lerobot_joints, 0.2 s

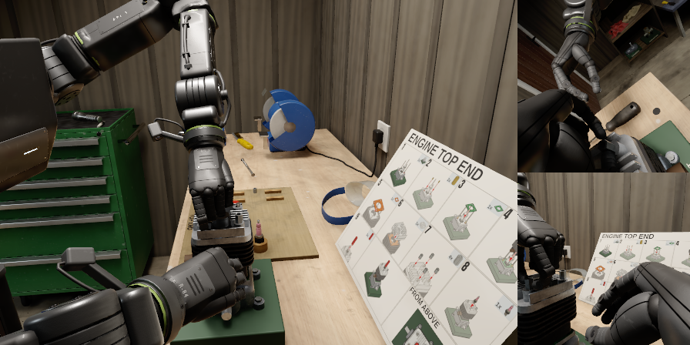R joints 36 55 -47 106 119 -35 -15, 481 -98 175, -18 76 -63, 79 49 36, 11, tips 13 27 105, 18 51 105, 3 51 105, -10 52 102, -23 53 92. L joints 123 26 -134 116 100 -18 11, 443 8 187, 0 1 -100, -35 94 1, 8, tips 14 -25 90, 15 -53 92, 6 -38 54, -9 -35 48, -18 -35 43. Torso joints 811. Base. Camera 625 -479 462, -18 92 -35, 98 18 -4
{"right_j1.pos": 35.6, "right_j2.pos": 54.9, "right_j3.pos": -47.3, "right_j4.pos": 106.1, "right_j5.pos": 118.8, "right_j6.pos": -35.2, "right_j7.pos": -15.2, "right_grip.pos": 13, "right_thumb_x.pos": 12.7, "right_thumb_y.pos": 27.4, "right_thumb_z.pos": 104.5, "right_index_x.pos": 17.6, "right_index_y.pos": 50.9, "right_index_z.pos": 105.4, "right_middle_x.pos": 3.4, "right_middle_y.pos": 50.8, "right_middle_z.pos": 105.2, "right_ring_x.pos": -10.4, "right_ring_y.pos": 51.5, "right_ring_z.pos": 102.4, "right_little_x.pos": -23.2, "right_little_y.pos": 53.1, "right_little_z.pos": 91.6, "left_j1.pos": 122.7, "left_j2.pos": 25.8, "left_j3.pos": -133.9, "left_j4.pos": 116.4, "left_j5.pos": 99.6, "left_j6.pos": -17.8, "left_j7.pos": 10.9, "left_grip.pos": 9, "left_thumb_x.pos": 14.1, "left_thumb_y.pos": -25.1, "left_thumb_z.pos": 90.4, "left_index_x.pos": 15.4, "left_index_y.pos": -53.1, "left_index_z.pos": 91.7, "left_middle_x.pos": 5.6, "left_middle_y.pos": -37.5, "left_middle_z.pos": 53.6, "left_ring_x.pos": -8.7, "left_ring_y.pos": -35.4, "left_ring_z.pos": 47.8, "left_little_x.pos": -18.4, "left_little_y.pos": -35.2, "left_little_z.pos": 43.2, "t1.pos": 811.4, "forward.pos": 0.0, "left.pos": 0.0, "turn_left.pos": 0.0}

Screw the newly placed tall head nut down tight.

{"right_j1.pos": 35.8, "right_j2.pos": 54.8, "right_j3.pos": -47.5, "right_j4.pos": 106.1, "right_j5.pos": 118.4, "right_j6.pos": -35.1, "right_j7.pos": -14.8, "right_grip.pos": 13, "right_thumb_x.pos": 12.7, "right_thumb_y.pos": 27.4, "right_thumb_z.pos": 104.6, "right_index_x.pos": 17.6, "right_index_y.pos": 51.5, "right_index_z.pos": 105.8, "right_middle_x.pos": 3.4, "right_middle_y.pos": 50.9, "right_middle_z.pos": 105.2, "right_ring_x.pos": -10.5, "right_ring_y.pos": 51.4, "right_ring_z.pos": 102.4, "right_little_x.pos": -23.1, "right_little_y.pos": 53.6, "right_little_z.pos": 91.7, "left_j1.pos": 126.3, "left_j2.pos": 23.5, "left_j3.pos": -136.9, "left_j4.pos": 120.4, "left_j5.pos": 72.9, "left_j6.pos": -18.2, "left_j7.pos": 50.1, "left_grip.pos": 9, "left_thumb_x.pos": 14.2, "left_thumb_y.pos": -25.6, "left_thumb_z.pos": 90.3, "left_index_x.pos": 15.4, "left_index_y.pos": -53.2, "left_index_z.pos": 91.6, "left_middle_x.pos": 5.6, "left_middle_y.pos": -37.2, "left_middle_z.pos": 58.6, "left_ring_x.pos": -8.7, "left_ring_y.pos": -34.4, "left_ring_z.pos": 52.0, "left_little_x.pos": -17.8, "left_little_y.pos": -33.3, "left_little_z.pos": 46.2, "t1.pos": 811.5, "forward.pos": 0.0, "left.pos": 0.0, "turn_left.pos": 0.0}
